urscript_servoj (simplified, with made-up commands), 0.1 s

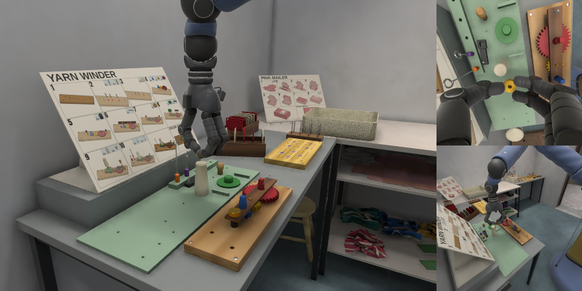R joints -22 126 5 106 -59 25 -36, 639 -645 137, 1 0 -100, -93 38 -1, 13, tips 0 -19 159, 15 16 160, -15 16 161. Torso joints 569. Base. Camera 320 -13 373, 38 -88 -29, -92 -39 0
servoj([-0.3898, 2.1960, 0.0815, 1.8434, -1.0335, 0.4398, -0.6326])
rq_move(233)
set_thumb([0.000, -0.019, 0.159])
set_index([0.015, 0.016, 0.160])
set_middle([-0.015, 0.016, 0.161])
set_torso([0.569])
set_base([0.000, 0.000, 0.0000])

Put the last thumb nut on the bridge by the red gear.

servoj([-0.2795, 2.1584, -0.0308, 1.8756, -1.0551, 0.4271, -0.7756])
rq_move(255)
set_thumb([0.000, -0.015, 0.156])
set_index([0.015, 0.012, 0.158])
set_middle([-0.015, 0.011, 0.159])
set_base([0.000, 0.000, 0.0001])
